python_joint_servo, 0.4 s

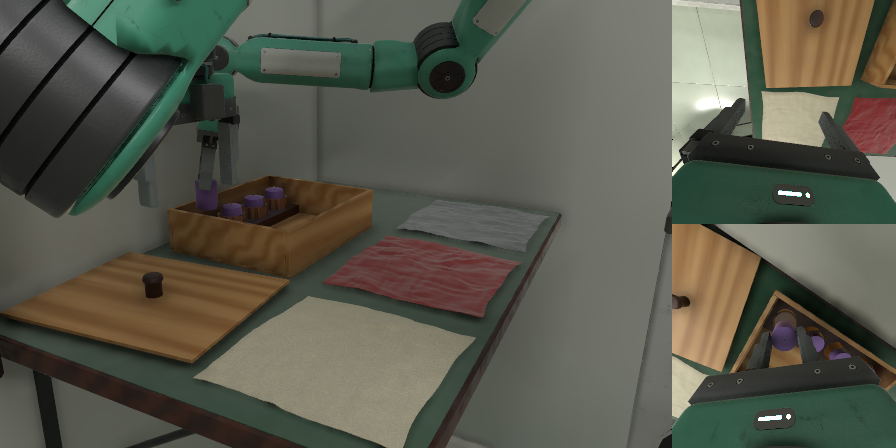R joints 37 6 -44 68 30 -83 -11, 653 -34 127, 12 13 -98, 74 -67 0, 37. L joints 17 41 -42 123 43 -103 53, 407 217 206, 0 0 -100, 0 -100 0, 110. Torso joints 840. Base. Camera -95 666 371, 53 -79 -31, -83 -56 1
right.servo_j([0.648, 0.101, -0.760, 1.189, 0.526, -1.452, -0.192])
right.gripper.move(0.037)
left.servo_j([0.298, 0.710, -0.736, 2.149, 0.743, -1.800, 0.934])
left.gripper.move(0.110)
torso.move(0.840)
base.move(0.000, 0.000, 0.000)

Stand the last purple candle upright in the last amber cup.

right.servo_j([0.648, 0.075, -0.767, 1.097, 0.515, -1.380, -0.215])
right.gripper.move(0.035)
